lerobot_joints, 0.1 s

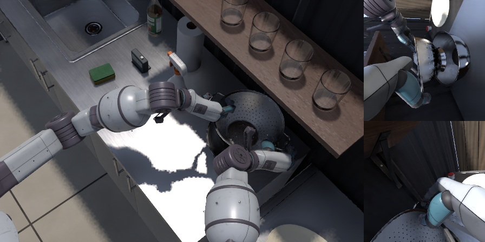R joints 142 35 -114 87 -134 64 -22, 1016 -189 227, 75 36 -56, 37 -92 -9, 30, tips 23 27 154, 29 77 154, 6 77 154. L joints 95 20 -36 92 36 -70 -49, 961 58 236, 80 25 -54, -30 95 -1, 31, tips 21 -31 153, 30 -83 155, 6 -82 154. Torso joints 385. Camera 357 -415 1388, 34 37 -87, 78 -62 4
{"right_j1.pos": 141.7, "right_j2.pos": 34.9, "right_j3.pos": -113.6, "right_j4.pos": 86.8, "right_j5.pos": -133.6, "right_j6.pos": 63.5, "right_j7.pos": -21.7, "right_grip.pos": 25, "right_thumb_x.pos": 22.7, "right_thumb_y.pos": 26.7, "right_thumb_z.pos": 154.0, "right_index_x.pos": 29.2, "right_index_y.pos": 76.8, "right_index_z.pos": 154.3, "right_middle_x.pos": 6.0, "right_middle_y.pos": 77.1, "right_middle_z.pos": 154.3, "left_j1.pos": 94.9, "left_j2.pos": 20.0, "left_j3.pos": -36.3, "left_j4.pos": 92.0, "left_j5.pos": 36.1, "left_j6.pos": -69.7, "left_j7.pos": -49.2, "left_grip.pos": 26, "left_thumb_x.pos": 21.5, "left_thumb_y.pos": -30.7, "left_thumb_z.pos": 152.6, "left_index_x.pos": 30.1, "left_index_y.pos": -82.5, "left_index_z.pos": 154.8, "left_middle_x.pos": 6.4, "left_middle_y.pos": -82.0, "left_middle_z.pos": 154.1, "t1.pos": 384.8}

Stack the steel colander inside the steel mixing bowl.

{"right_j1.pos": 140.9, "right_j2.pos": 35.4, "right_j3.pos": -113.8, "right_j4.pos": 87.4, "right_j5.pos": -135.2, "right_j6.pos": 63.4, "right_j7.pos": -20.5, "right_grip.pos": 13, "right_thumb_x.pos": 22.3, "right_thumb_y.pos": 33.3, "right_thumb_z.pos": 153.0, "right_index_x.pos": 29.4, "right_index_y.pos": 75.8, "right_index_z.pos": 154.0, "right_middle_x.pos": 6.0, "right_middle_y.pos": 77.3, "right_middle_z.pos": 154.7, "left_j1.pos": 93.8, "left_j2.pos": 20.3, "left_j3.pos": -36.7, "left_j4.pos": 92.5, "left_j5.pos": 35.0, "left_j6.pos": -69.3, "left_j7.pos": -48.8, "left_grip.pos": 14, "left_thumb_x.pos": 21.5, "left_thumb_y.pos": -42.7, "left_thumb_z.pos": 150.6, "left_index_x.pos": 29.6, "left_index_y.pos": -69.9, "left_index_z.pos": 151.3, "left_middle_x.pos": 6.6, "left_middle_y.pos": -74.9, "left_middle_z.pos": 151.6, "t1.pos": 384.8}
